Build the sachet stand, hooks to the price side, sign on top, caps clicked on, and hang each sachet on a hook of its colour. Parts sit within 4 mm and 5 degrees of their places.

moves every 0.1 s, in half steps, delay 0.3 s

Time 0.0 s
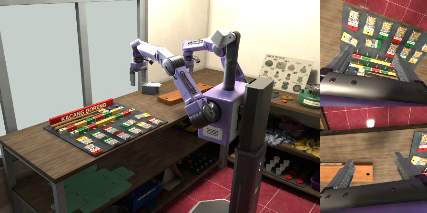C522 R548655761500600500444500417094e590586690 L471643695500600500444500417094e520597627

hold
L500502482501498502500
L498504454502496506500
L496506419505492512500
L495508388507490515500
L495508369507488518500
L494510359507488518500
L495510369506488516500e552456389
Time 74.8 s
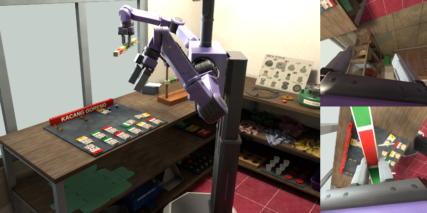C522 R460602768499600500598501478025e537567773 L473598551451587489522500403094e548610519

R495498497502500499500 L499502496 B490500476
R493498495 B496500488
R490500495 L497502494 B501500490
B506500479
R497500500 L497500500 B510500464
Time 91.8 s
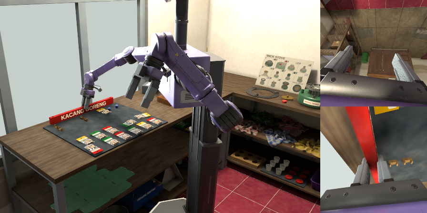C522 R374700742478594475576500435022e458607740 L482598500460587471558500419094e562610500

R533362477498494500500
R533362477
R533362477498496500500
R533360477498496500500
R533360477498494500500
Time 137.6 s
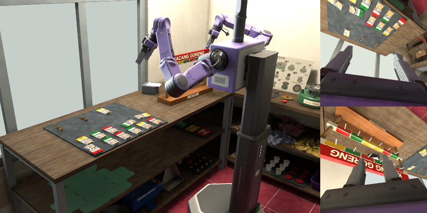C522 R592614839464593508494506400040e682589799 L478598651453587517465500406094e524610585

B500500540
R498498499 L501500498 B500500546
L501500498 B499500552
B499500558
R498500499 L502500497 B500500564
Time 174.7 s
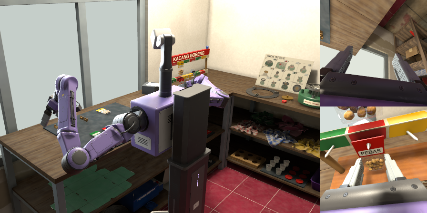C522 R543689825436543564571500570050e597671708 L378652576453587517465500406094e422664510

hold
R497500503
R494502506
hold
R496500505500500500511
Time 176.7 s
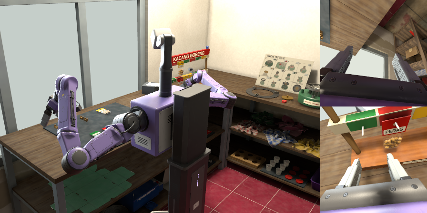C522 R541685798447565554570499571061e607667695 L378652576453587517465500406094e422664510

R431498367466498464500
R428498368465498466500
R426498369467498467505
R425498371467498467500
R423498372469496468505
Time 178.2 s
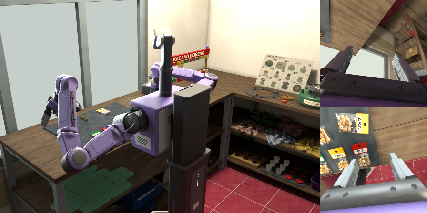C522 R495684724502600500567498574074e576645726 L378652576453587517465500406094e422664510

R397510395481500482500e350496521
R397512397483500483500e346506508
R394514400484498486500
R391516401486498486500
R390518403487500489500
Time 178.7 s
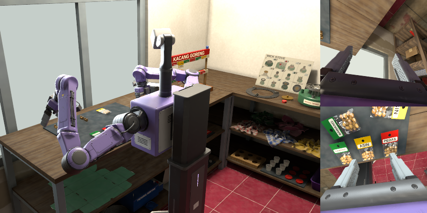C522 R475686703516598487566499575074e546643733 L378652576453587517465500406094e422664510

R389518407487500489500
R386520408489500490500
R385520412488500492500
R382524415490500492500
R381524417491500495500
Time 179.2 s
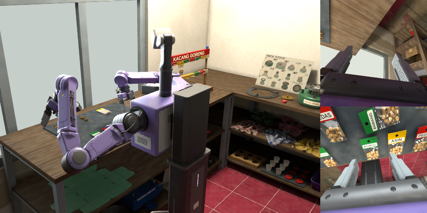C522 R454689684526594479566499575074e517646727 L378652576453587517465500406094e423664510

R380526421493500495500
R381528423495500496500
R387538430
R398550436496500499500
R425562454
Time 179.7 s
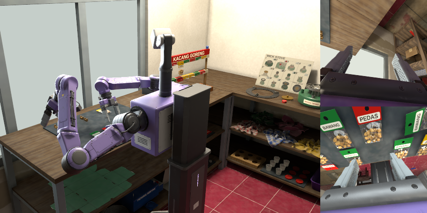C522 R430694668531591473565500576074e492647710 L378652576453587517465500406094e423664510

R454566473
R479550488
hold
hold
hold
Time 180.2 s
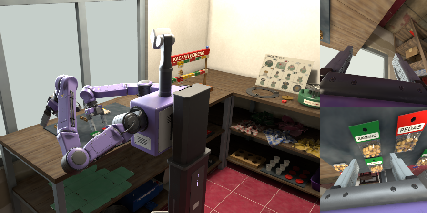C522 R416705659533590472565500576074e480652693 L378652576453587517465500406094e423664510

hold
hold
R497514501
R497528503502500501500
R497540503
R497540501
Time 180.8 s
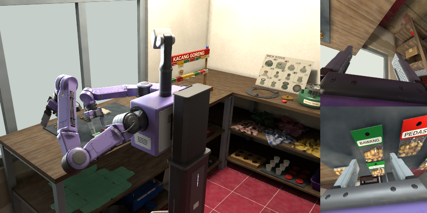C522 R416706659532590472565501576074e480653693 L378652576453587517465500406094e423664510

hold
R500514500
hold
R500502500500500500475
hold
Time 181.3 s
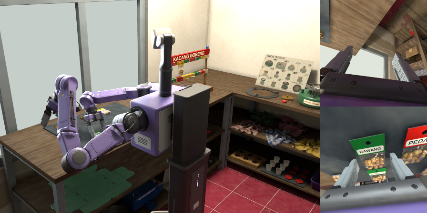C522 R415713659532591472565500576074e480656691 L378652576453587517465500406094e423664510

R500500500
R500500500500500500493
hold
hold
R502494501500500500490
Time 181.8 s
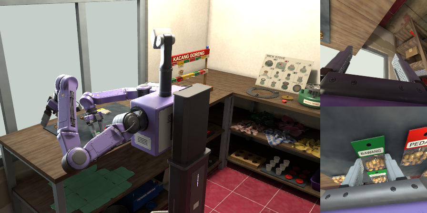C522 R415713659532591472565500576050e480656691 L378652576453587517465500406094e423664510

R503470503500500500490
R507444509501500503500
R507444509
R508464507
hold
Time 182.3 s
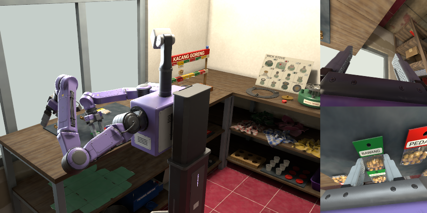C522 R415711659532591473565500576046e480654692 L378652576453587517465500406094e423664510

hold
hold
R509476510501500504509
R523454525501500509500
R548442551504500518500
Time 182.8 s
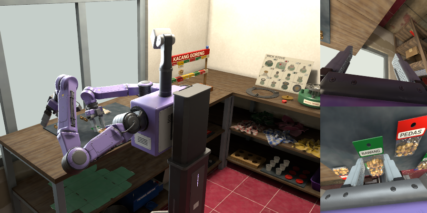C522 R416705661531591473565500576046e481652695 L378652576453587517465500406094e423664510

R571448574506500525507
R586456592508500531500
R594460600509500533505
R597462603510500531500
R597464603512500532500
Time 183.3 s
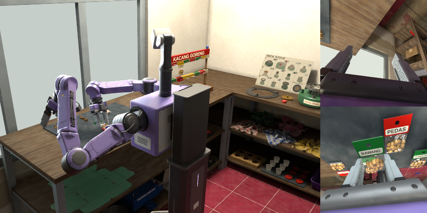C522 R425696671519595476565506576048e494649712 L378652576453587517465500406094e423664510

R599466604514500531500
R596468605514500531500
R598472605516500531500e664502542
R598474605516498531500e669504527
R600476606519498530500e672506511
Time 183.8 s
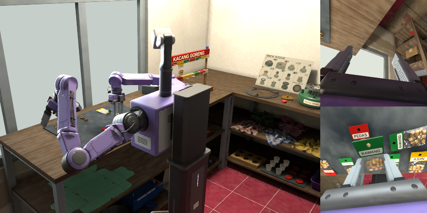C522 R442690689498599483563514576047e524647730 L378652576453587517465500406094e423664510

R599476608520500528500e670504495
R599478608520502528500
R599480608522502527500
R599484608522502527500
R601486609522502527500
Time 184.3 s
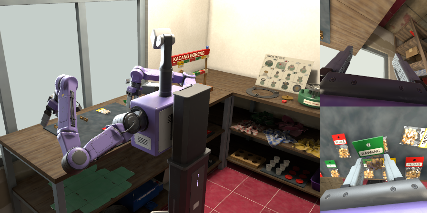C522 R462684710476597495559519578047e558648732 L378652576453587517465500406094e423664510

R601488609522502527500
R601488609525504526500
R601490609525506524500
R601492609527506525500e603496397
R601494609527506525500
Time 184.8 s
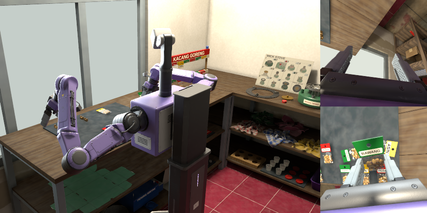C522 R482681732458590509556518581047e589648719 L378652576453587517465500406094e423664510

R603498609527508525500
R603498609528510523500
R603502609528510523500
R603504609528510523500e538518429
R603506609529512521500
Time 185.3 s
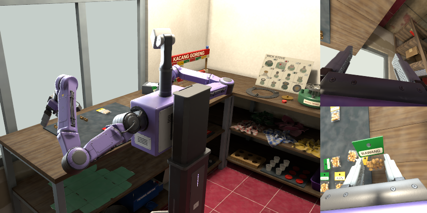C522 R502680754444579527557513581047e607649699 L378652576453587517465500406094e423664510

R606508608529514521500
R606510608529516519500
R606514608529516519500
R601516609529518519500e500542487
R583520613526518516500e493536508
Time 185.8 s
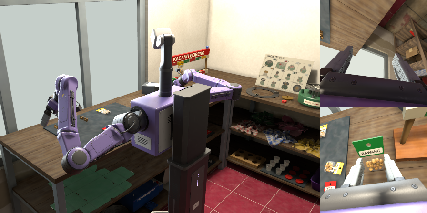C522 R524681778436561547562506578047e613654687 L378652576453587517465500406094e423664510

R556524611522516514500
R516524597516512510500
R487522578
R476514549
hold
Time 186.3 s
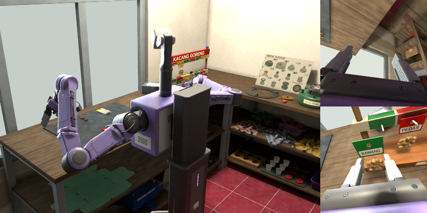C522 R539685798435545562569501572047e611662690 L378652576453587517465500406094e423664510

hold
hold
hold
hold
hold
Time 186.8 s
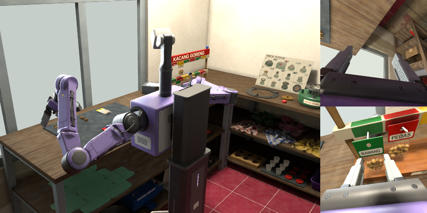C522 R537687806436542564571500570047e609662695 L378652576453587517465500406094e423664510

R492500506
R485500514
R478502520
R477504523
R477504523
R479506522
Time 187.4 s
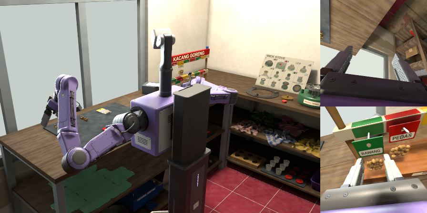C522 R535687807436543564571500570047e608661697 L378652576453587517465500406094e423664510

R477506522
R480508520
R485506514
hold
hold
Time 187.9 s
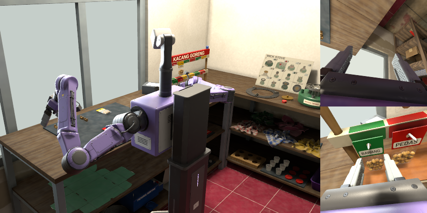C522 R530688811436543564571500571047e604660702 L378652576453587517465500406094e423664510

hold
R500500500500500500514
hold
hold
hold
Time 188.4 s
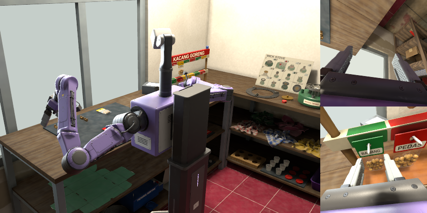C522 R529689813436542564571500570050e604660703 L378652576453587517465500406094e423664510

R503498497
R518494481
R533490461
R531486432496500494500e538494441
R513484411491498490500
R475492398483498481500
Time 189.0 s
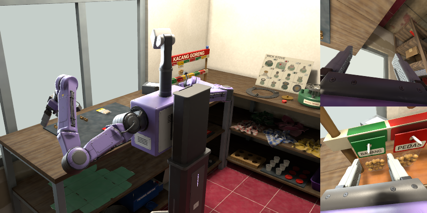C522 R530689812436543564571500570061e605661701 L378652576453587517465500406094e423664510

R441502392478498477500
R416510391474498472500
R408516390472498471500
R405516392472498471500
R406516390472498471500
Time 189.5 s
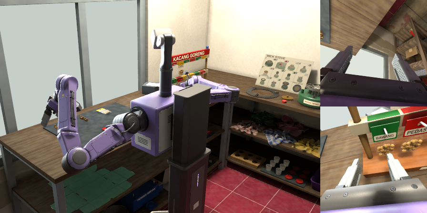C522 R528687793440554560571500571061e611655693 L378652576453587517465500406094e422664510

R406514390474498472500
R408514390474498472507
R408514390472498471500
R408514390472498471506
R408514390472498471500
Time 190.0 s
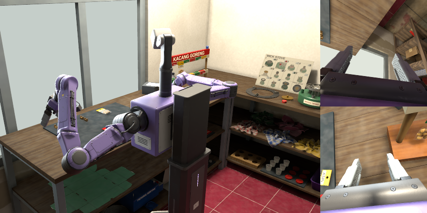C522 R508690769454576546569499572068e606651702 L378652576453587517465500406094e422664510

R408512388474498472500
R410512389474498472500
R410510389474498472500
R410510389472498471500e362500578
R410510389472498471500e351502566
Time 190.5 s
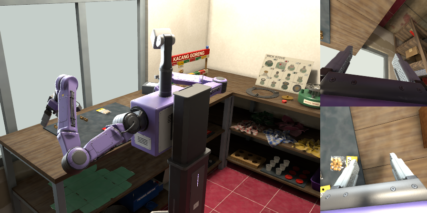C522 R491693750468589531568499573074e589650719 L378652576453587517465500406094e422664510

R408510388472498471500
R408510388472498471500
R410510389474498472500
R410508389474498472500
R411508387474498472500
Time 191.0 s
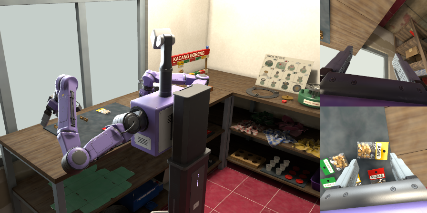C522 R473695728487598514567499574074e560650732 L378652576453587517465500406094e422664510

R411506387474498472500e347504483
R411506387473498473500e349512471
R410506389473498473500
R410506389473500473500
R410508389473500473500
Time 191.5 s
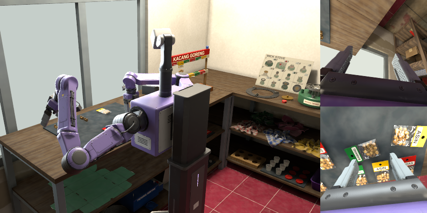C522 R455697705508600496566498575074e528649731 L378652576453587517465500406094e422664510

R415516395475500474500
R421528406477498477500
R444546431483498483500
R466556460
R486546485
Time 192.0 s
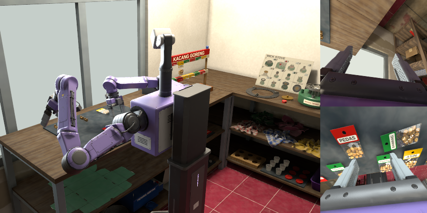C522 R436699682529593477565499576074e501651718 L378652576453587517465500406094e423664510

R497528497
hold
hold
hold
R496512505
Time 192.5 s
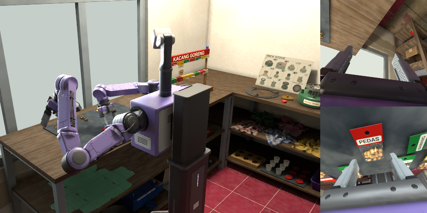C522 R432706676533591473565500576074e495655713 L378652576453587517465500406094e423664510

R493524508
R492536506
R495536502
R498526499
R500514500
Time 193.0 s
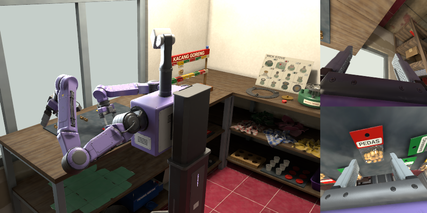C522 R431709677532591473565500576074e495656712 L378652576453587517465500406094e423664510

hold
R500502500500502500471
hold
hold
hold
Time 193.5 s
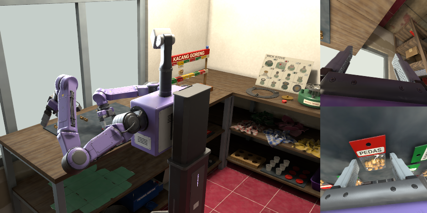C522 R430713677532591473565500576065e494658712 L378652576453587517465500406094e423664510

R502494501
R503470503
R507442509501500503496
R527424531507500509500
R551420554514500515500
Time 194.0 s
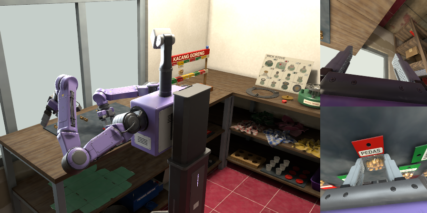C522 R431713677532591472566500575048e495658712 L378652576453587517465500406094e423664510

R575432580520500522500
R590446594523500523500e622476580
R598458601525502526500e632482571
R597462603525502526500
R598462605527502527500
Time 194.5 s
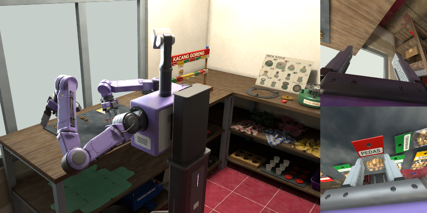C522 R438699686523595479566500575048e508650723 L378652576453587517465500406094e423664510

R598462605527502527500
R599462604527502527500
R598462605527502527500
R599460604527500527500
R598460605527502527500
